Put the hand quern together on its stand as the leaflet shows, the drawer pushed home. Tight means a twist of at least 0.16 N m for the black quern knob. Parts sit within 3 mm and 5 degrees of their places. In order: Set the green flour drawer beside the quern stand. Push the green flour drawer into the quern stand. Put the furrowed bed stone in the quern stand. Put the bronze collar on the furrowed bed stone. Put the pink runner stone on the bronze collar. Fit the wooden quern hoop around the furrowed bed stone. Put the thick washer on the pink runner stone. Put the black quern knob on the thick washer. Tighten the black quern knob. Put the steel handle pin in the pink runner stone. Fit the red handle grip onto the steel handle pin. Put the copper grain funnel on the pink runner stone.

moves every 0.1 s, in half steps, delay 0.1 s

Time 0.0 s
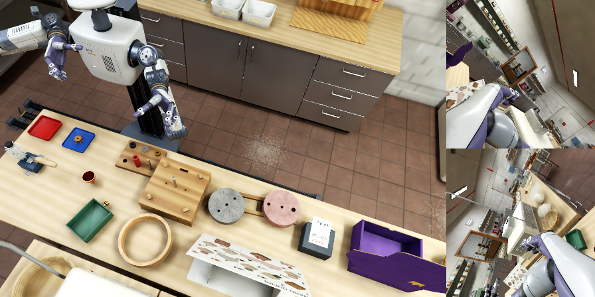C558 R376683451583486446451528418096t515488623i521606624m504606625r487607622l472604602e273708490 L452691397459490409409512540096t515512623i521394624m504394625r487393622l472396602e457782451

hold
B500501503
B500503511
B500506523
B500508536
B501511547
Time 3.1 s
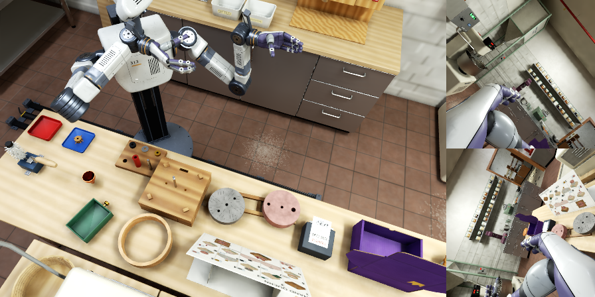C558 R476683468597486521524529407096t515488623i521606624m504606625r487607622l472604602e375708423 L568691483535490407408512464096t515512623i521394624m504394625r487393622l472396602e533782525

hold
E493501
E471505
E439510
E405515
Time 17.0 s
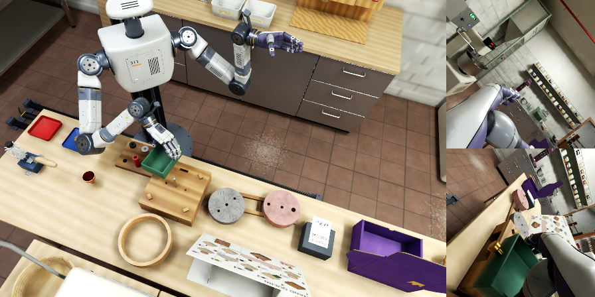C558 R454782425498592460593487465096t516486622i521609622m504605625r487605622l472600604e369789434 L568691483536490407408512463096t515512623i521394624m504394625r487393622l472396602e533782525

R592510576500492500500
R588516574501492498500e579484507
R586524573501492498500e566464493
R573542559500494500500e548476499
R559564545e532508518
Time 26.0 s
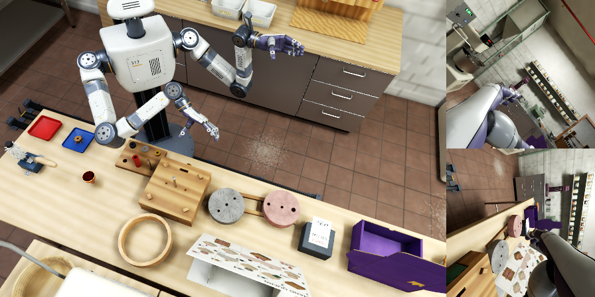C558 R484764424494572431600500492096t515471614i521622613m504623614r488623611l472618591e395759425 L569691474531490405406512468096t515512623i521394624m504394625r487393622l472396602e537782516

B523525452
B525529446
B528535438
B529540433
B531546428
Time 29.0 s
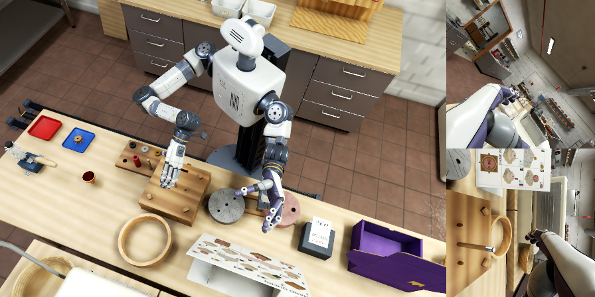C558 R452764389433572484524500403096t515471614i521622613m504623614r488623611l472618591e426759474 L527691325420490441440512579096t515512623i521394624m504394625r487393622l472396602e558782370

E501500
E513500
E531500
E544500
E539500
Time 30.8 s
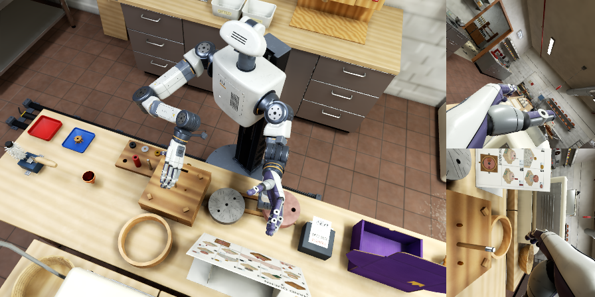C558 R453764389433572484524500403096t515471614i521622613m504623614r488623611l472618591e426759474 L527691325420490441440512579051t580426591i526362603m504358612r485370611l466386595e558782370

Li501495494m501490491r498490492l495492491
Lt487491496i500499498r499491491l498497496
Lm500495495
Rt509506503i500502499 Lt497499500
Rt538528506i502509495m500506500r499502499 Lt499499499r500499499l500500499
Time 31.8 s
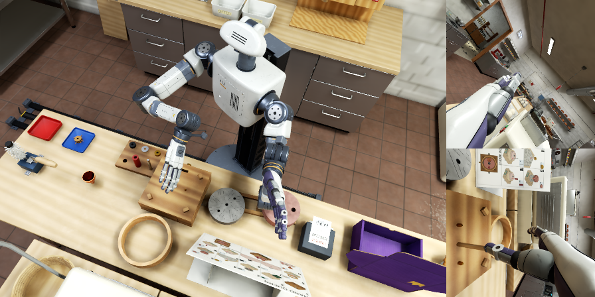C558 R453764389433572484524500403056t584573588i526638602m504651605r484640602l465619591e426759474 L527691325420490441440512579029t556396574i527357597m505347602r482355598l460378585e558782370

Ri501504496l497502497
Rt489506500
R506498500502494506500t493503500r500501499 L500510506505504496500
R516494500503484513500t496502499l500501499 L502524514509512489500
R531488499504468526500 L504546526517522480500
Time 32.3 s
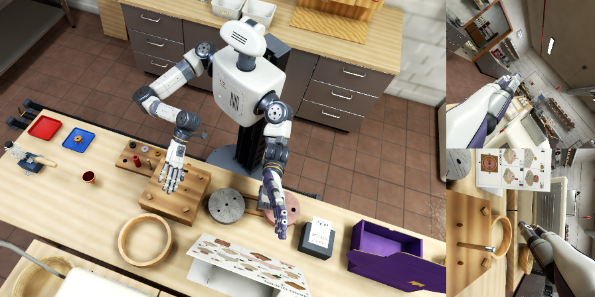C558 R453763389431571482526502404030t556603576i527643597m504654602r482645598l461620589e425758474 L527692326419493442442511581029t556396574i527357597m505347602r482355598l460377585e559783370

R544486499506456537500l500500499 L506566534526530472500
R551486498510448545500 L506580540530536468500
R554488498512442550500 L504586541532540467500e555504502
R554490498512438553500l499503496 L502580536529536472500e580506507
R555494499514438552500 L502566530524528479500e587504511
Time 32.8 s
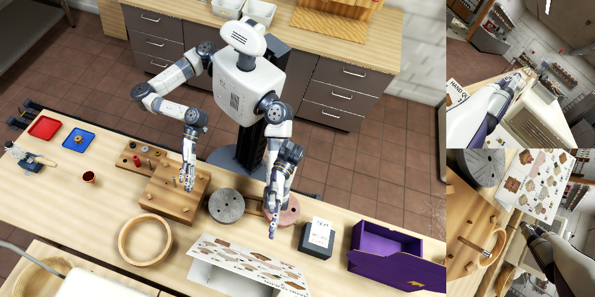C558 R465759388423545455560525424030t556604575i527643597m504654602r482645597l462618591e424750473 L527712336408525470469502595029t556396574i526357597m505347602r482355598l460377585e571784370

R552500499512438550500 L503548521519520486500e566504511
R551506498511436552500 L500534516513516491500e543502510
R548512497511438552500 L499536514513516491500e540506512
R548516497512438553500 L499550520516520488500e554510522
R550518496514438552500 L503570527523526487500e569516533
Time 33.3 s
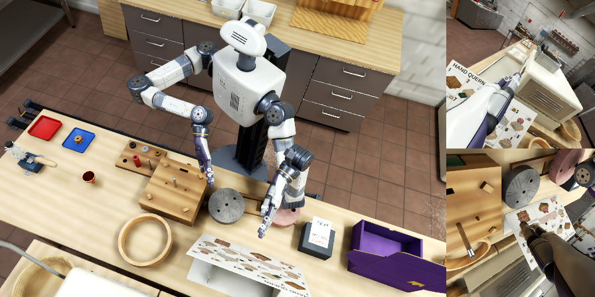C558 R479759386444520420570563466030t556603575i527643597m504654602r482645597l461619590e422739474 L527725342408538491486490598029t556396574i526357597m505347602r482355598l460377585e585786374

R551520495514438552500 L502586536528532486500e577522545
R550522493512438550500 L500596537532534488500e579524553
R547524493512436553500 L499600538533534489500e578524562
R547530493512436553500 L499602538532532494500e565526565
R547532493511438552500 L502600538531528496500e536536562
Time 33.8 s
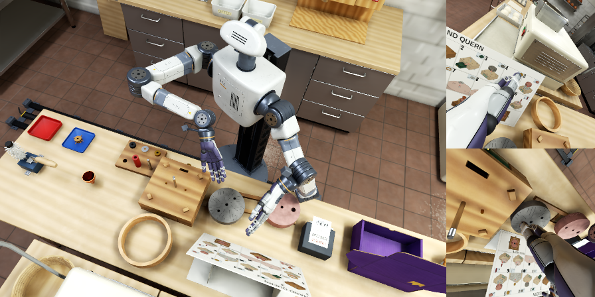C558 R493765384487513402540591507030t556603575i527643597m504654602r482645597l461619590e425726471 L528748352415545527511465593029t556396574i526357597m505347602r482355598l460377585e604792388

R547540490511438552500 L500602537531526499500e517544562
R548544487512438553500 L499602535531526499500e524534564
R546546489514440552500l499503497e545476463 L499604535530524500500e521532564
R545544490511444546500e536514463 L501600534528522502500e509532561
R536538492509456537500e523542469 L500580530523516501500e497530548
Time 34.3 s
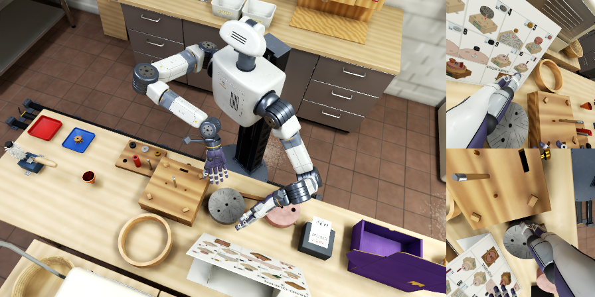C558 R507776382531528409487596525030t556603575i527643597m504654602r482645597l461620589e435720463 L528774363424533556530442575029t556396574i526357597m505347602r482355598l460377585e608802404

R526528493505468527500l500502497e517544474 L497560521517512501500
R513516497503482516500l500502497e511530485 L499534511508506501500
Rl499503496
Rl499502497
hold
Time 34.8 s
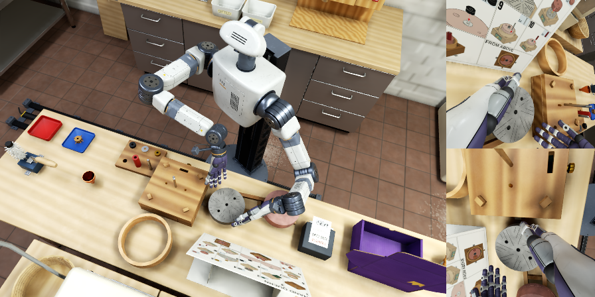C558 R512781381543537418466591524030t556603575i527643597m504654602r482645597l460622586e437726460 L528784367428526565536435566029t556396574i526357597m505347602r482355598l460377585e608805409

Rl500502498
R500512500e499518498 L498512501
R500528500502500499500e492550499 L497530503502502499500
R500546497l500502497e495574497 L495546504
R499554496e497576500 L494554502e498506515
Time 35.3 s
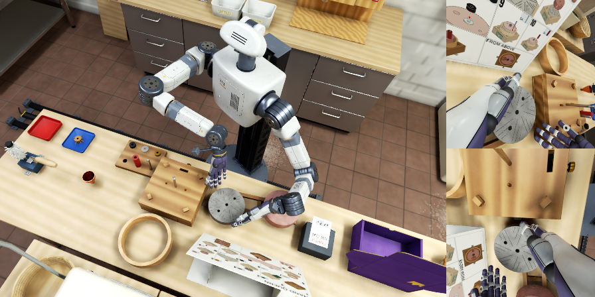C558 R512785381543538418467591524030t556603575i527643597m504654602r482645597l460624585e436734459 L528788367429526565536434566029t556396574i526357597m505347602r482355598l460377585e608806412

R503544492e503564497 L491544508e497514527
R510518484l499501498e510542494 L490522516
R516504475l499501498e521534487 L486504526
R519502470e524526484 L484500530
R521500466499500498500l500501498 L480500531r500501501
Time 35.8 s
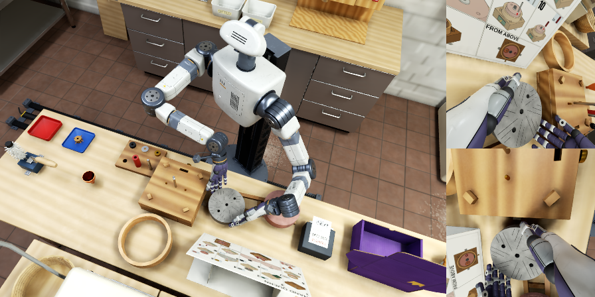C558 R514792377543538418466591525032t556603575i527644596m504657598r482646596l460622587e440746457 L525795371429527565536434566029t556396574i526357597m505346601r482352594l460377585e607808417

R522500465m500495506l500502497 L478502533r500505506
R520494469i499497504m500493509r501497504 L481496530r500506507l500500501
R516486475i499494508m500492510 L486488523r500510513l500503505
R513476481r501494508 L488480516m500509512l501505507
R511466488i499492511m500490513r501493510 L490472516m501511514r501513517l502506508
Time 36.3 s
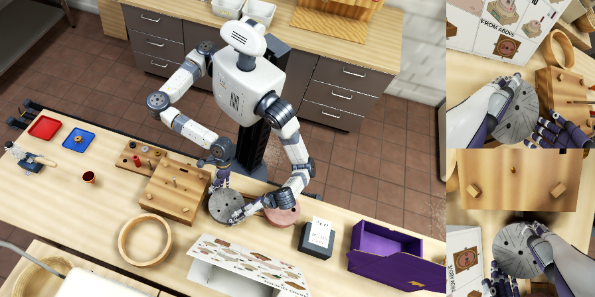C558 R516792374541543420464589530038t556603575i527650587m504662589r481652587l461622587e443745454 L523794374428530562532435569033t556396574i526357597m503339592r481347585l458373579e607809418

R512460492i499491513m500489514r501492512 L492466518m502512515r502513517l503506508
R510458494i499489514m500487517r502490513 L492464518505506506500m502512515r503514518l504506508
R509460492m500485518r502488515 L492466515m502513515r503515518l504506507
R509462492i500489514m500485519r503487516e493476504 L492468515m502512513r504515518l505506507
R511470491i500489513m500485518r503485517 L490476516m502513514r504516518l505506507
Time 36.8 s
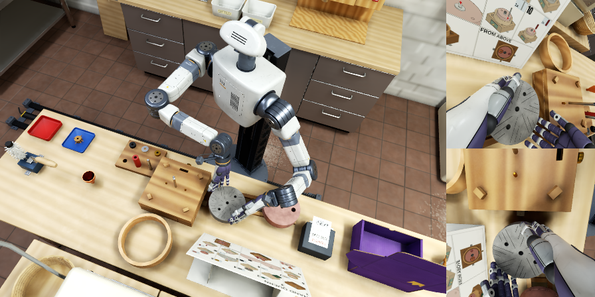C558 R515785375541543420465589529036t556603575i527648591m504660592r481650591l461622587e442740455 L524787373428531562531435569031t556396574i526357597m503343597r481349589l458376583e608806413

Ri499488514m500484518r503488514 Lr504517518
Ri499487514m500484518r504487515 L490494519507508508500r503516517
Ri499486514m500483518r504486515 Lm501512513r503519519l505506506
Ri499486514m500482519 Lm501513513r503520520
Ri499485514m500481519 L489494523m501513514r503521521l505505506
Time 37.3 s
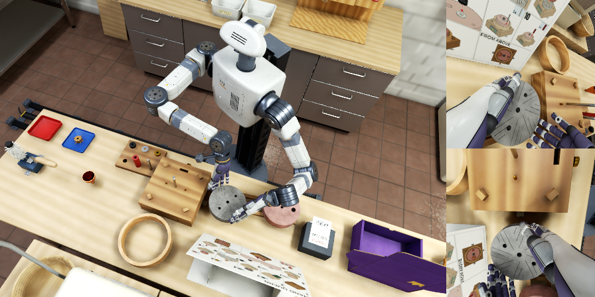C558 R515784375541543420464589529032t556603575i527645595m505657597r481647595l461622587e442738455 L524786372428532561531436570030t556396574i526357597m505345599r482351591l459377584e608806412

Rm500481519r505487512 Lm500514514r503522521
Ri499486513m500480519r505487512 Lm500514514r503522521
R512482484i498486513m499479520r505486512 L487492525509510508500m500515514r503521520l504505506
R512478484485500492500i498486513m499479520r505487512 L487488522509512508500m500515514r503522521
R512474484m499478520r505487512 L487484522m499515515r502523521
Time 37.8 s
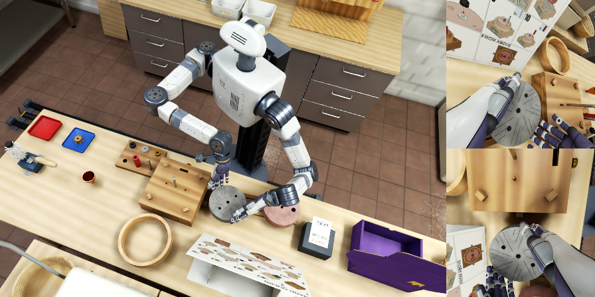C558 R515783376541544420464588530030t556603575i527643597m505655600r481644598l460622587e442738455 L524785372428532561531436570030t556396574i526357597m506345600r483351593l460377585e608805411

R515472484485502492500m499479518r505487512 L487480522509514508500r502523521
R514466482485504492500m499479518 L487476525509514508500r502524522
R514462482484504490500r506488511 L486470523511516506500m499515514r503524522l504504505
R514460482484504490500i498488510 L486470523512516508500r503525522
R514460482484504490500i498489510m499479518r506489510 L486468523512518508500r504527523l504504504
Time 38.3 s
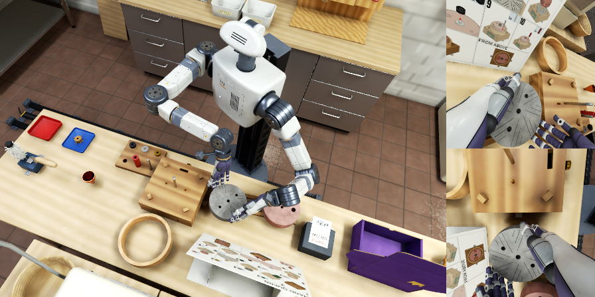C558 R515779376538544419466588532029t556603575i527641599m505654602r481643599l460622586e443735455 L524780371430533564533436569029t556396574i526357597m504346602r481352594l461378586e608802405

R513460481485506492500l500501498 L486470523512518508500l504506506
R510460481484506490500i498490509l499502497 L486468523511518506500r504527523l504505505e500482473
R510460481484506490500i498490510r507490510l499502498e501484502 L487470525511516506500r504528523l503503503e507478475
R510460481482506492500l499503497e501474502 L486468526511516506500e510476475
R508462482483506493500i498490509r507491509e504470502 L486470526512516508500r505528522l502502502e500482476
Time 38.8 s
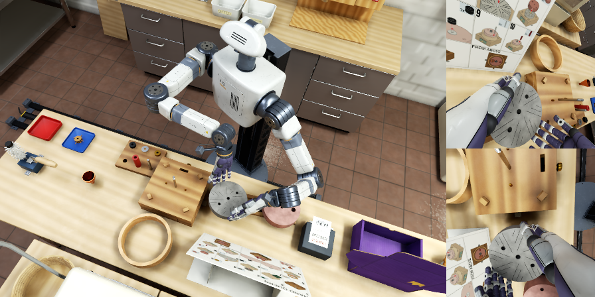C558 R514772376533544417469588535029t556603575i527642598m505654601r482644599l460623586e444729455 L524774370435533568537435567029t556396574i526357597m504347603r481353595l462379587e610796398

R508462482483506493500i498491509m498478519l500501498e503470503 L484468525512518508500l502502501
R505462482483506493500e501472504 L484468525512518508500r506529523l501501501
R505460482482508492500i497491508e500472506 L483468526512518505500m500513512l501502501
R503460482482508492500m498477519l500501498e502468506 L483470526512518505500l500501501
R501460483483508493500i497491508r507491509e501470507 L483470526512520505500m500512512
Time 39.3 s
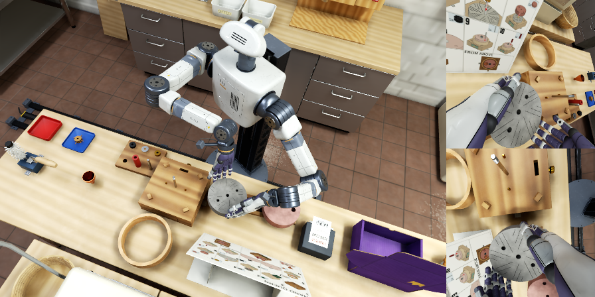C558 R513766377527544414471588537030t556603575i527642598m505654601r482644598l460622586e445720455 L522767370440533573541434564028t556396574i526357597m504348603r481354596l462379587e610790390

R498462483483508493500e500480506 L481470527512520508500l500500501
R498462483483510493500m498476520e500482506 L481468527514520507500m501512511l500500501
R495462483483510493500i498491509r507491509e501476507 L478470527512520505500m501512511r506529523l499500501
R495462483482510495500r508491508e499476508 L478470527512520505500r507529523
R491462484482510495500i499491509e499472511 L477470528512520505500
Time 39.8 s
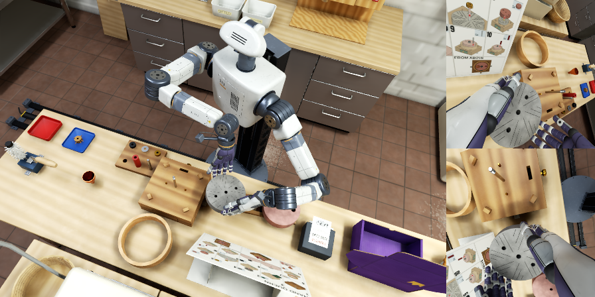C558 R511758378519544412476589540030t556603575i525643597m503655600r484645598l461622587e446713457 L519760370448533579547434559028t556396574i526357597m504348603r482353595l460377586e608783383

R490464485483510496500i500492509m500475521e499472511 L477470528512520505500m501511510r506529523l501504504
R485464483483512496500r504491509e499474511 L475472530512520505500l500501501
R484466485483512496500i501492509m500474521 L475474530514522504500m501510510l500501500
R482466486483512496500i501491509 L473474529514522504500l500501501
R481468485483512496500i501490510m500474522r503491509 L473474529513522502500l500501500
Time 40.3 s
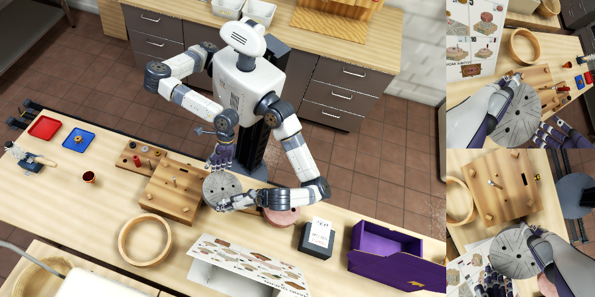C558 R508753379511545411480588542030t556603575i525643597m503655600r485645597l461622587e446707459 L515755371456533584552433553029t556396574i526357597m504347603r482353595l460378586e604776375

R480470486482514497500i501489510m501474522r502491509 L471476531511520504500m501510510
R477470486482514497500i501491509m501473522 L471478531511520504500
R475472487482514497500i502491508r501491509 L471480531514522504500l500501501
R475474487482512497500i502492507 L470482532514522504500m500510509
R472476487483512499500i502493506r500491508 L467482532514522504500
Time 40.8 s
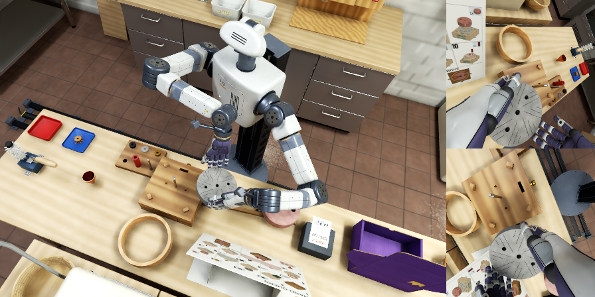C558 R502749381501545411485588544030t556603575i526642598m504654601r485644598l461622587e445705462 L509751372466533588557433547029t556396574i526357597m505347603r482353595l460378586e596772369

R471478488483514499500r500492508 L468484533513522502500l501501501
R471480488482514500500 L467486535513522502500
R469482490482514500500i501494506m501472522r500491509 L467488535513522502500e451502487
R467482489482512500500r500492509 L467488535513522502500m500510510e461492486
R465484488482512500500i501494506m502472522 L468488533513522502500l501500501e464488486
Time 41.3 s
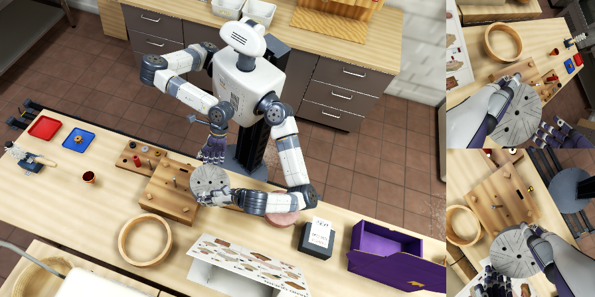C558 R495747383492545411490588546030t556603575i527642598m503654601r483644598l460622587e442703464 L501749373476533591562433540028t556396574i526357597m505348603r482353595l460378585e585769365

R464486489483514502500r501492508 L467490535514520501500m499509510r505529523e460498490
R464486489483514502500i501495506r501493507 L467492535514520501500m499509509l501501502
R462486491483514502500m503471522 L465494536513522499500m499509509l501500500
R460486490483514502500r501492508 L465494536511522501500m500509509e451498493
R458488492481514503500m504471523 L465494536511522501500e458490492
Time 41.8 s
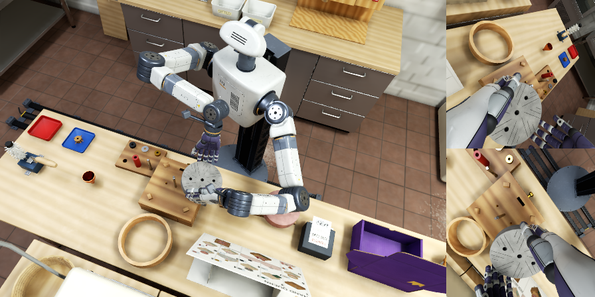C558 R488746385482545413496588547030t556603575i527643598m503655600r483645597l460622587e439703467 L492748375487533594566432533029t556396574i526357597m504347603r482353595l460377585e575767362

R458488492481514503500i501495505 L467494535513522499500e458494494
R461488492483514505500m504470523 L467494535513522499500m500509509l500500501e449498497
R460486490484514503500e484506512 L468494536513520499500e455496497
R460488490483514505500e484508512 L468494536513520499500e460490497
R460488490483514505500i500496504r500491508l499502497 L469492535513520499500l500502502e456492499
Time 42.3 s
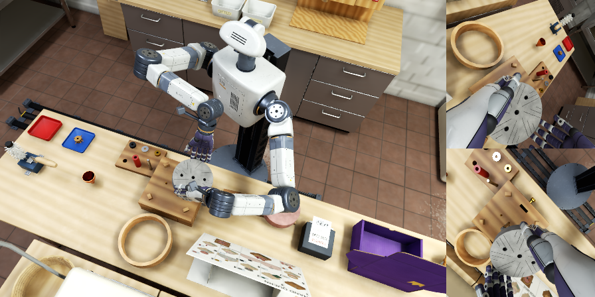C558 R479746388473545415501588547030t556603575i528642598m504654600r483645597l460622587e436703470 L483748377497533594569432526029t556396574i526357597m504347602r482353595l460377585e565763361

R460488490483514505500m503470523l499502498 L471492534513522499500m500509509l500503503e450496501
R458488492484514506500l500501498 L472492535513522499500l500502502e450500504
R458490492484512506500i499496504r500491509l500502498 L472494535511520498500l499500500e456492501
R461488492484512506500i499497503m503471523r500492509l500500499 L472492535511520498500l500500499e460484500
R461488492484514506500l500499500 L474492534511520498500m501509508l500499499
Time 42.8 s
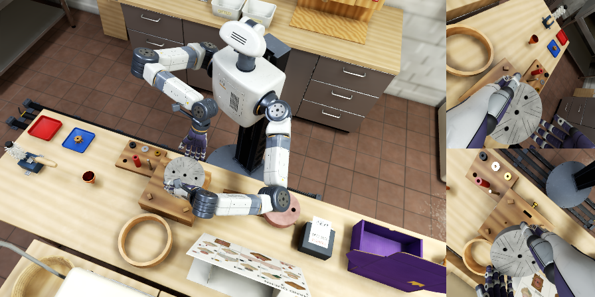C558 R472746390464545418505588546030t556603575i527642598m504654600r482645597l460624584e433703473 L474749379507533594571432519029t556396574i526357597m504347602r482353595l460377585e555760360

R461488492483514507500r501491509l500499501 L475492532511520498500l501500500
R458490492483514507500 L475496532511520498500
R458494492484512506500 L478498533511518498500m501508509
R465502491484510506500m502471523 L484506533513516497500
R472506490i500498503 L494510529513514497500
